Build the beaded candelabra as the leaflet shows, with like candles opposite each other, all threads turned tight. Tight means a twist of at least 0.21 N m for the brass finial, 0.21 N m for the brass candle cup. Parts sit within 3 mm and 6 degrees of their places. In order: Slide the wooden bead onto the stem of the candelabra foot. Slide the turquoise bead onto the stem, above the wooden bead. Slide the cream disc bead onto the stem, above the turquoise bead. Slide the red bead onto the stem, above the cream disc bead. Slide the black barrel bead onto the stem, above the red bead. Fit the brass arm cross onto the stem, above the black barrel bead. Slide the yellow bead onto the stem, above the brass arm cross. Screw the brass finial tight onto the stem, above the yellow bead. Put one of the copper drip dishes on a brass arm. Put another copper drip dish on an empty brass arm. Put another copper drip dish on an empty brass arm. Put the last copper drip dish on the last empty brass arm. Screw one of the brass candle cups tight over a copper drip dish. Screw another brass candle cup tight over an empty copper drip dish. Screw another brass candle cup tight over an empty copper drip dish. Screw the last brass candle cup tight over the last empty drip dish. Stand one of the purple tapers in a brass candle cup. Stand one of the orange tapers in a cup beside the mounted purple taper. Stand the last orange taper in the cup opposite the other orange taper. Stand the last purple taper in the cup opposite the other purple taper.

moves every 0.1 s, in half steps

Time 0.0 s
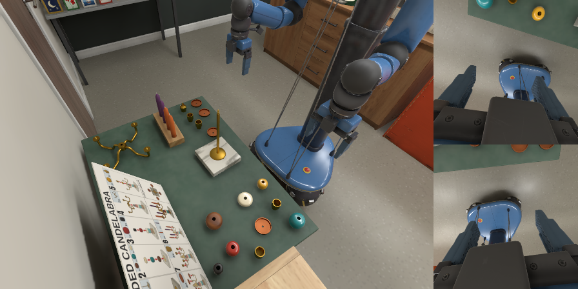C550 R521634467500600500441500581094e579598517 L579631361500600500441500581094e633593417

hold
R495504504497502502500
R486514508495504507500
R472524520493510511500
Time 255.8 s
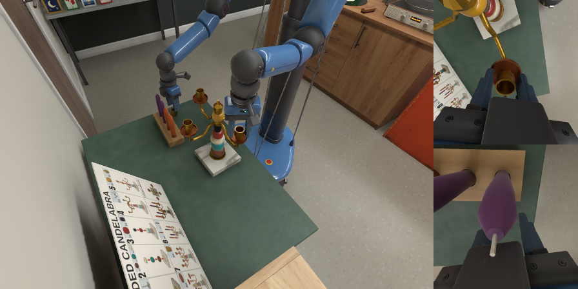C550 R449682460500600500435500576043e500590512 L517631371500600500599500514039e571587428

L501500502500396500500
L500500500500398500500
L500498500500398500500
L500498500500396500500
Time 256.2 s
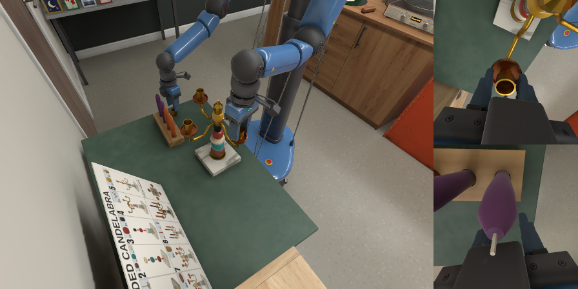C550 R449682460500600500435500576043e500590512 L517631371500600500560500580039e571587428

L500500500500396500500
L500500500500398500500
L500500500501398502500
L500500500501396502500
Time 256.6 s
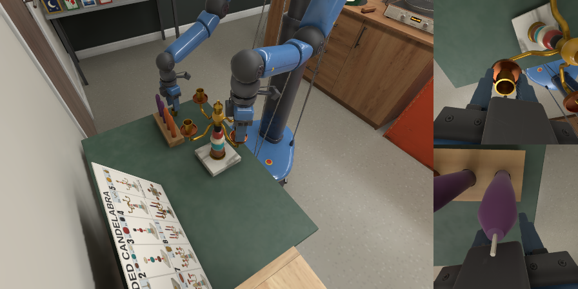C550 R449682460500600500435500576043e500590512 L517631371500600500486500599039e571587428

L501500502502396499500
L501498502502396499500
L500498500500396500500
L500500500500396500500
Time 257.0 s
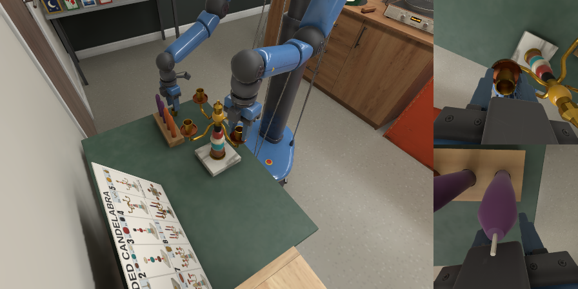C550 R449682460500600500435500576043e500590512 L517631371500600500420500559039e571587428

L500500500500398500500
L500498500500398500500
L500498500500396500500
L500500500500396500500
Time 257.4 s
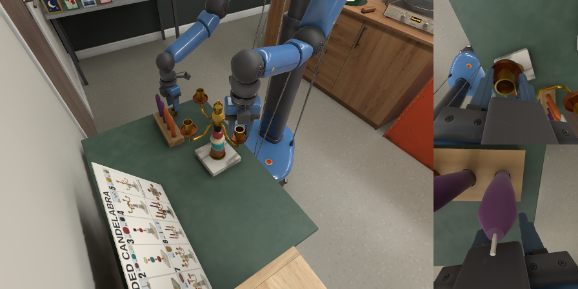C550 R449682460500600500435500576043e500590512 L517631371500600500401500485039e571587428

L500500500500398500500
L501500502500396500500
L501500502500396500500
L500500500500398500500
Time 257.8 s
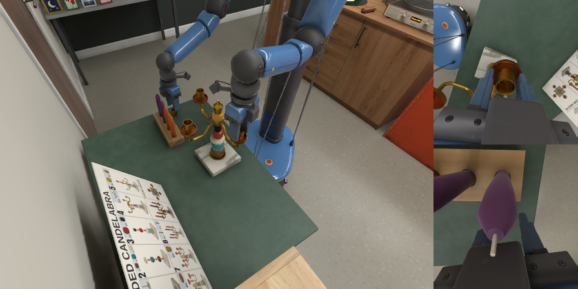C550 R449682460500600500435500576043e500590512 L517631371500600500441500419039e571587428

L500498500500398500500
L500498500500396500500
L500500500500396500500
L500500500500400500479
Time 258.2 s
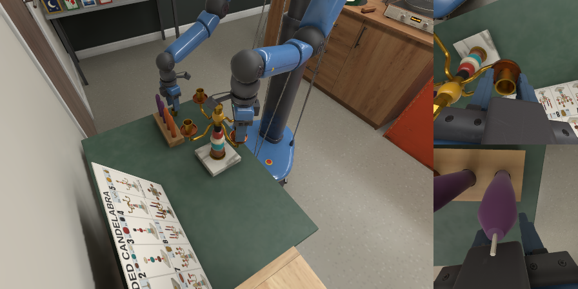C550 R449682460500600500435500576043e500590512 L517631371500600500515500401039e571587428

L501498502500418500500
L501498502500442500500
L500500500500486500500
L500500500500530500500
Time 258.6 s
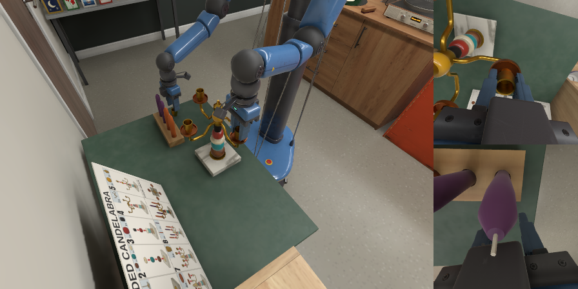C550 R449682460500600500435500576043e500590512 L517631371500600500554500416029e571587428

L500500500500568500500
L500500500500592500500
L500500500500602500500
L500500500500604500500
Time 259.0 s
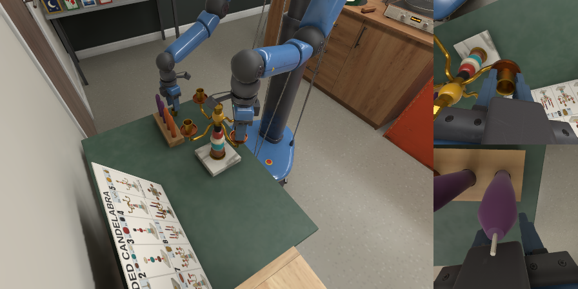C550 R449682460500600500435500576043e500590512 L517631371500600500494500400029e571587428

L500500500500604500500
L500500500500602500500
L500500500500602500500
L500500500500604500500
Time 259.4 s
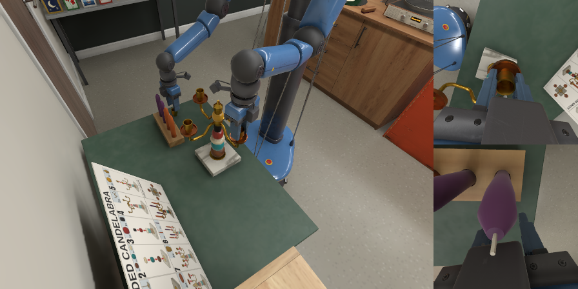C550 R449682460500600500435500576043e500590512 L517631371500600500425500434029e571587428

L500500500500604500500
L501500502500604500500
L501500502500604500500
L501500502500604500500
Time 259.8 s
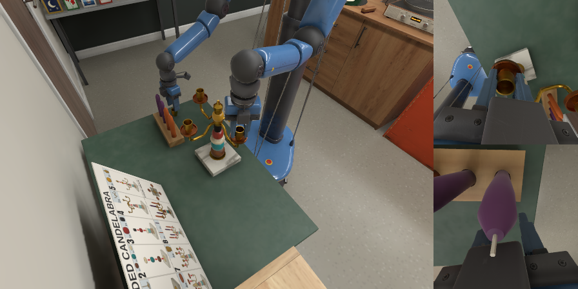C550 R449682460500600500435500576043e500590512 L517631371500600500400500507029e571587428

L501500502501604502500
L501500502501602502500
L501500502500602500500
L501500502500604500500
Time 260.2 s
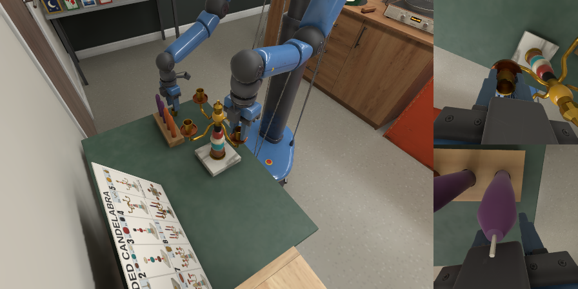C550 R449682460500600500435500576043e500590512 L517631371500600500434500575029e571587428

L501500502500604500500
L501500502500604500500
L501500502500604500500
L501500502500602500500
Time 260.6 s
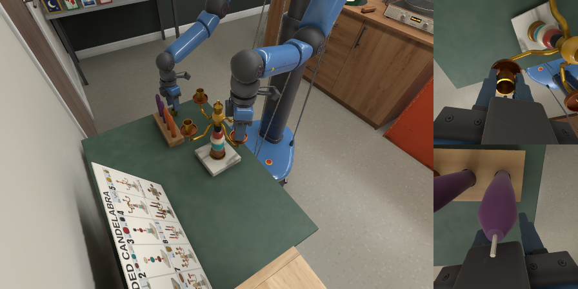C550 R449682460500600500435500576043e500590512 L517631371500600500508500600029e571587428

L500500500500602500500
L500500500500604500500
L500500500500604500500
L500500500500604500500
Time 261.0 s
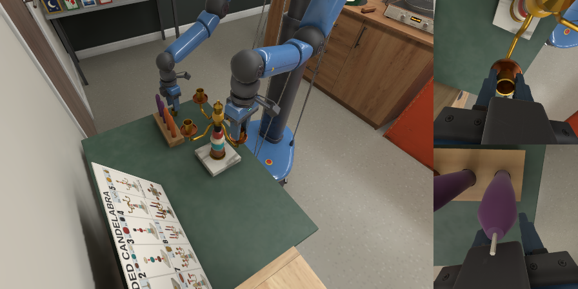C550 R449682460500600500435500576043e500590512 L517631371500600500576500565029e571587428

L500500500500604500500
L500500500500602500500
L500500500500604500500
L500500500500600500500
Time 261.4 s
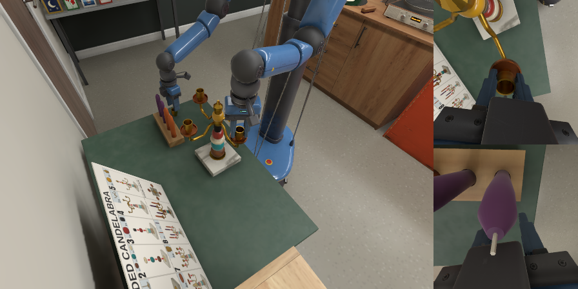C550 R449682460500600500435500576043e500590512 L517631371500600500600500492029e571587428

L500500500500582500500
L500500500500562500500
L500500500500534500500
hold
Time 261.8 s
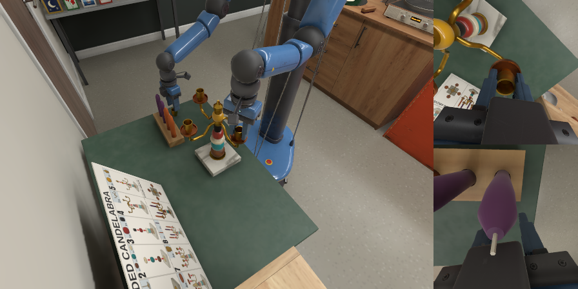C550 R449682460500600500435500576043e500590512 L517631371500600500585500448029e571587428

hold
L500500500500480500510
L500500500500458500509
L500500500500430500500
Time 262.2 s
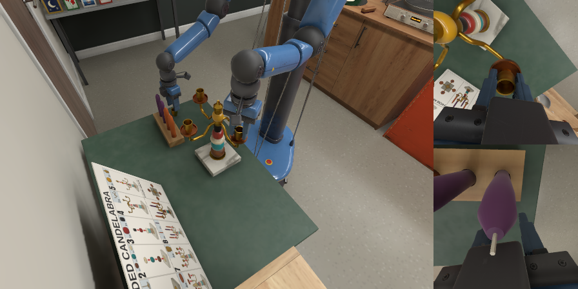C550 R449682460500600500435500576043e500590512 L517631371500600500592500461029e571587428

L500500500500408500500
L500500500500398500500
L501500502500396500500
L501500502500396500500
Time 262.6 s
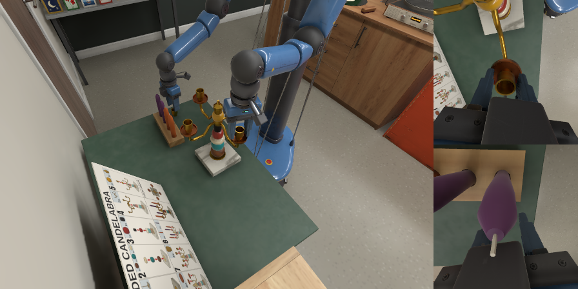C550 R449682460500600500435500576043e500590512 L517631371500600500594500533038e571587428

L500498500500398500500
L500498500500398500500
L500500500500396500500
L500500500500396500500
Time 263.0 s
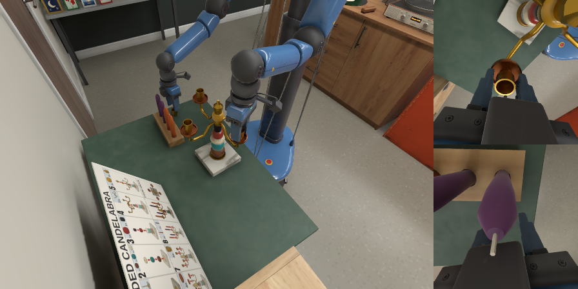C550 R449682460500600500435500576043e500590512 L517631371500600500543500590038e571587429

L500500500500396500500
L500498500501396502500
L500498500501398502500
L501500502502398499500
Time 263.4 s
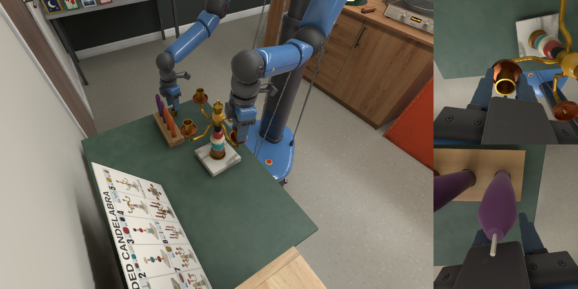C550 R449682460500600500435500576043e500590512 L517631371499600500466500594038e571587428

L501500502502396499500
L500500500500396500500
L500500500500396500500
L500498500500398500500
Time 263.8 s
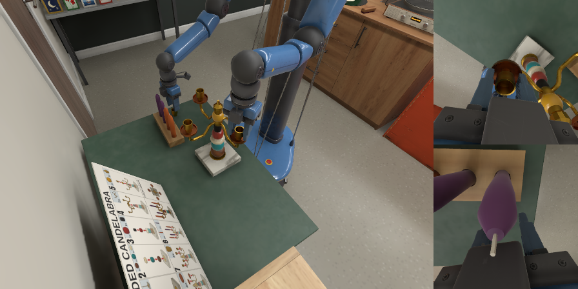C550 R449682460500600500435500576043e500590512 L517632371500600500409500542038e571587428

L500498500500398500500
L500500500500396500500
L500500500500396500500
L500500500500398500500
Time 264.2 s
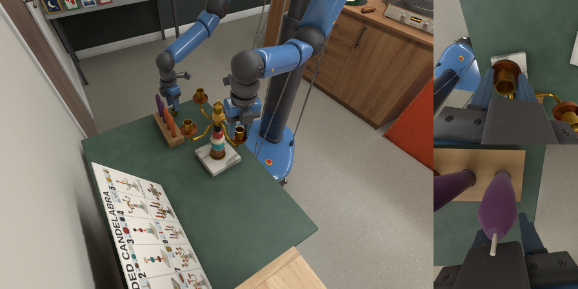C550 R449682460500600500435500576043e500590512 L517631371500600500406500466038e571587428

L501498502500398500500
L501498502500396500500
L500500500500396500500
L500500500500396500500
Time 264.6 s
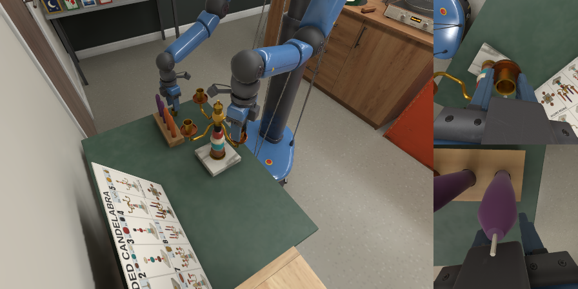C550 R449682460500600500435500576043e500590512 L517631371500600500458500409038e571587428

L500500500500398500500
L500500500500398500500
L500500500500400500480
L500498500500416500500
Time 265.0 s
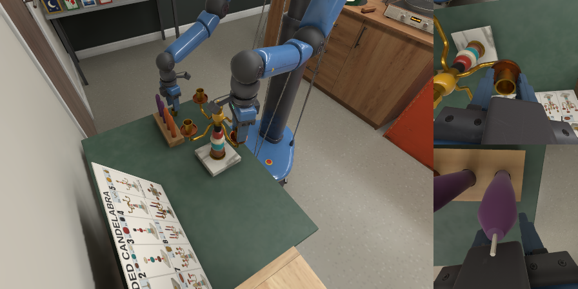C550 R449682460500600500435500576043e500590512 L517632371500600500533500406038e571587428

L501498502500442500500
L501498502500486500500
L501500502500530500500
L501500502500570500500
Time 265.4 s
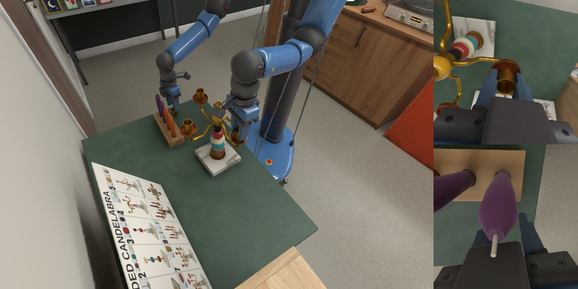C550 R449682460500600500435500576043e500590512 L517631371500600500546500411029e571587428

L501500502500598500500
L501500502500608500500
L501500502500608500500
L500500500500608500500
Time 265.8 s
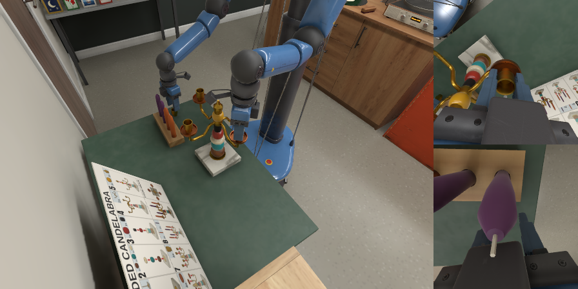C550 R449682460500600500435500576043e500590512 L517631371500600500471500404029e571587428

L500500500500608500500
L500500500500610500500
L500500500500610500500
L500500500500608500500
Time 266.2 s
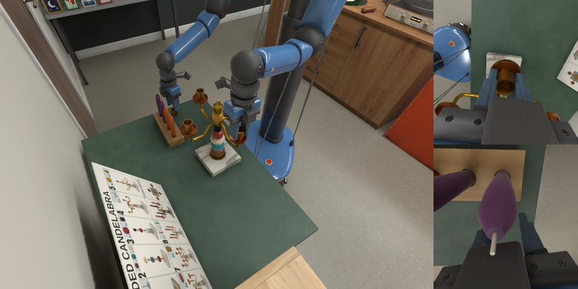C550 R449682460500600500435500576043e500590512 L517631371500600500410500457029e571587428

L500500500500608500500
L500500500501610502500
L500500500501610502500
L500500500500608500500
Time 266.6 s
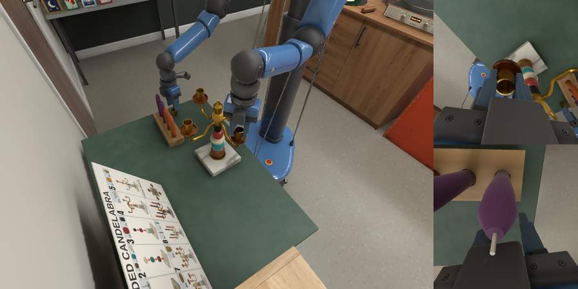C550 R449682460500600500435500576043e500590512 L517631371500600500407500538029e571587428

L500500500500608500500
L500500500500610500500
L500500500501610502500
L500500500501610502500
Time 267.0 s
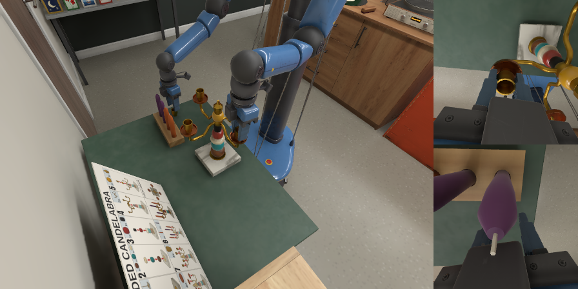C550 R449682460500600500435500576043e500590512 L517631371500600500465500594029e571587428

L500500500498608501500
L500500500498610501500
L500500500501612502500
L501500502500612500500
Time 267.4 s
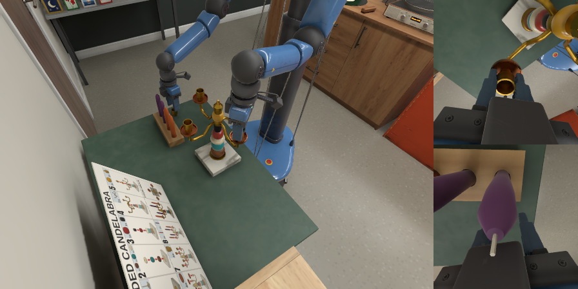C550 R449682460500600500435500576043e500590512 L517631371499600501545500590029e571587428

L501500502499608498500
L500500503500590500500
L500500503500564500500
L501500502500536500500
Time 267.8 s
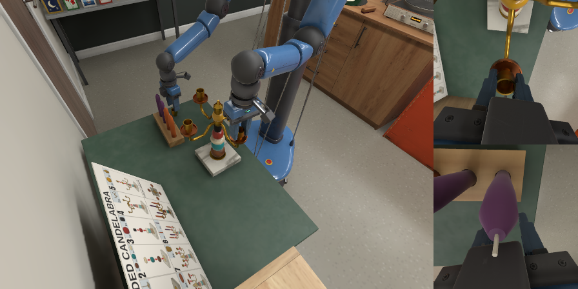C550 R449682460500600500435500576043e500590512 L517632371500600500589500545029e571587428

hold
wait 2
L501500502500502500514
hold
hold
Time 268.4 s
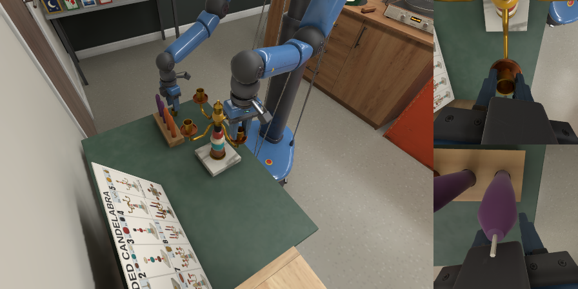C550 R449682460500600500435500576043e500590512 L517632371500600500592500540029e571587428

hold
hold
hold
hold
hold
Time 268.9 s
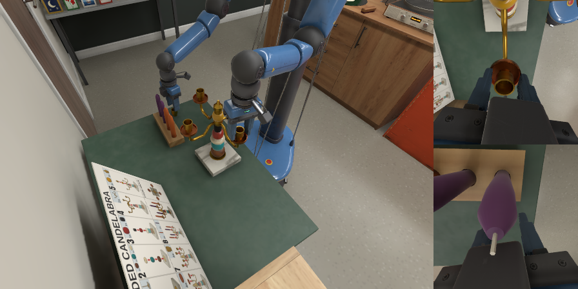C550 R449682460500600500435500576043e500590512 L518632371500600500592500539043e571587428

R502510499 L500498500500478500500
R500520497 L500498500500452500500
R499530496498498501500 L500500500500426500500
R499536496 L500500500500406500500
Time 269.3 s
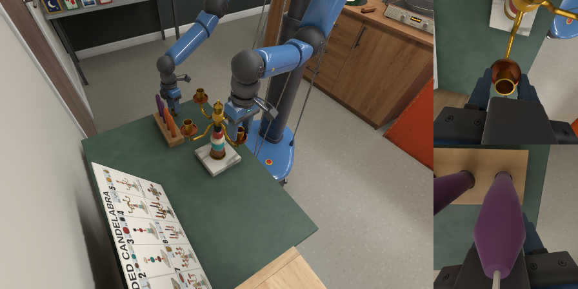C550 R449686459500600500434500575043e498589510 L518632371500600500574500567044e571587428

R502530499 L500500500500398500500
R500516500500500500479 L500500500500396500500
R501508502 L500500500500396500500
L501498502500396500500
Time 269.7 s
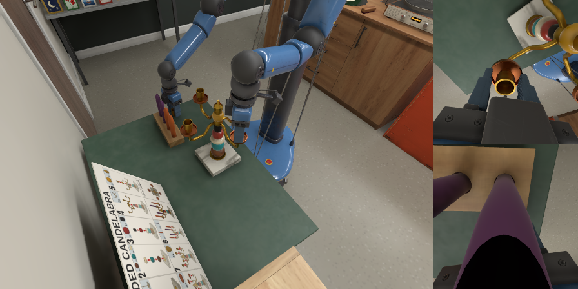C550 R449691459500600500434500575043e495587507 L517632371500600500505500600044e571587428

L501498502500396500500
L500500500500400500500
L500500500500418500500
L500498500501440502500
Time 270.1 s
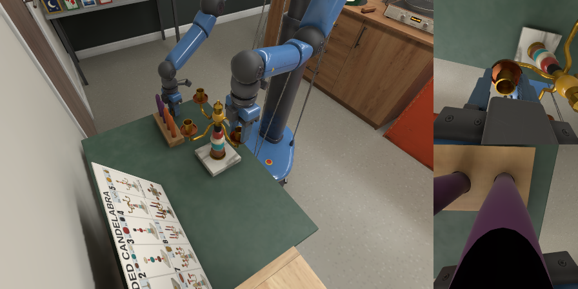C550 R449691459500600500434500575029e495587507 L517632371500600500438500578043e571587428

R500498500500500500490 L500500500501468502500
hold
hold
hold
hold
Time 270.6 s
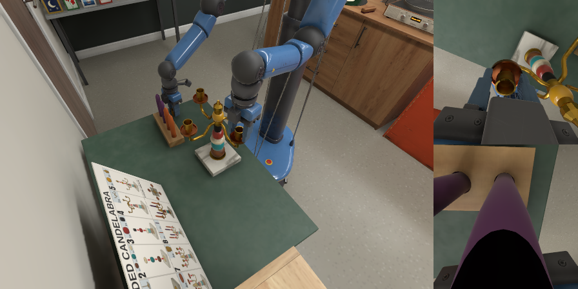C550 R449691459500600500434500575029e495587507 L517632371499600500427499568043e571587428

R499488498 L500484500498500501500
R502478499500496500500 L500468497495500504500
R513470497502484499500 L505452493492500506500
R526466495502472499500 L513446484487500510500
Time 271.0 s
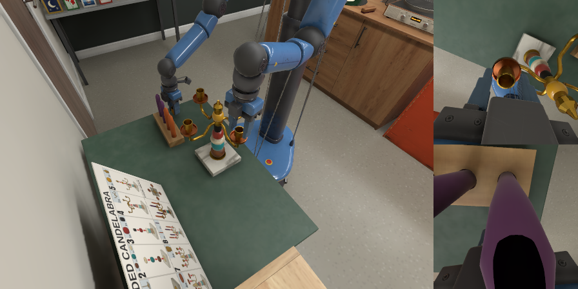C550 R450687459500600500430500572029e498589509 L518625370497600497427500568043e572587429

R537462489500466500500 L531456465484498515500
R546460484500466500500 L546472446481498518500
R554458478498466501500 L558484431478496520500
R558456477498466501500 L564494426476494521500
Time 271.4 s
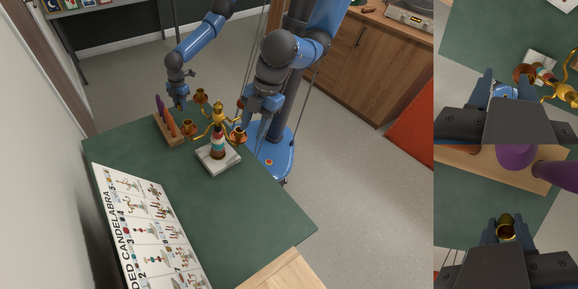C550 R459678455500600500414500551029e507593514 L527618359484597483426500567043e579590430

R560454476497466500500 L571498431475494520500
R561450474497466500500 L574502442476496519500
R562448472496466501500 L567514459480500516500
R562446469496466501500 L557522478484500512500
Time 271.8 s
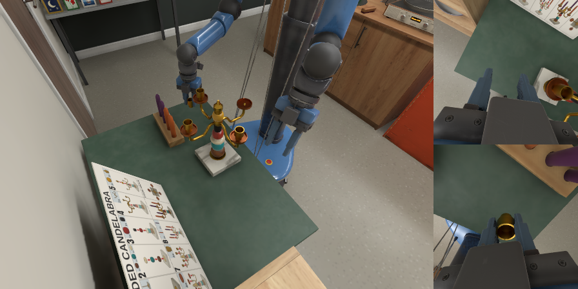C550 R473667449499600497404499527029e514595519 L542620346470590467424499565043e589593434

R562446469497466500500 L538522490491500507500
R559444468497466500500 L522518495495500504500
R558444467499466498500
R557442465499466498500
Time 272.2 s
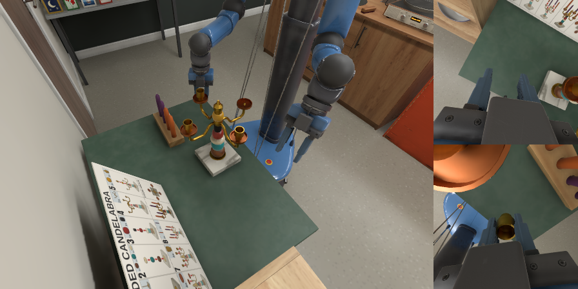C550 R486654442499600495400500501029e517595519 L548623344467587463424499565043e593595438

R554440462499466498500
R551440462499466498500
R551442462499466498500
R550444463499466498500
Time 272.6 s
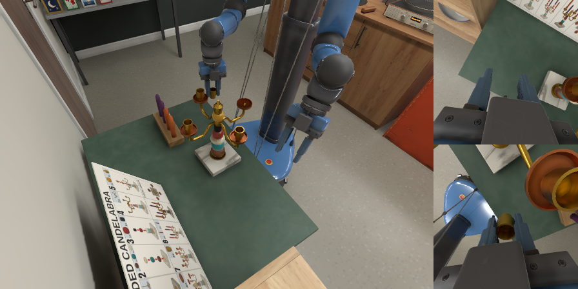C550 R498642434501600494403500475029e519594513 L547623344467587463424499565043e593595438

R546444461500466500500
R543448461503466500500
R542454459503466500500
R540462461503466500500
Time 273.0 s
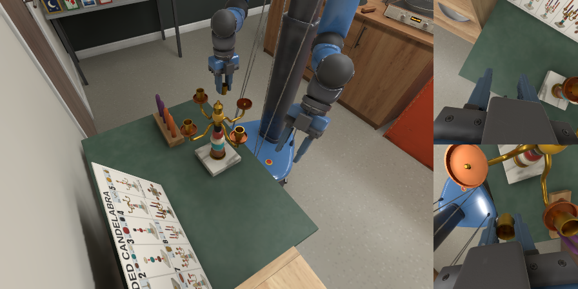C550 R508630425502600496413500450029e519591504 L547623344467587463424500565043e593595438

R537468463501466502500
R535474464501466502500
R534484468501468502500
R532490472501468502500
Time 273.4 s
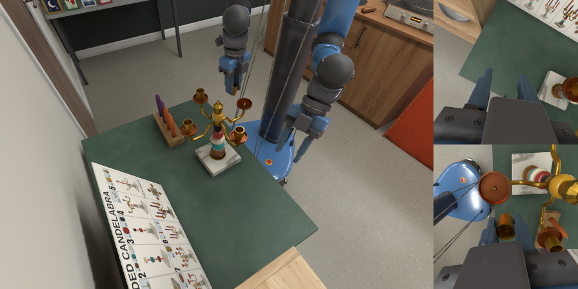C550 R515625417502600498429500430029e521587495 L547623344467587463424499565043e593595438

R530494476501466502500
R527498479501466502500
R522502483501466502500
R522504485501466502500
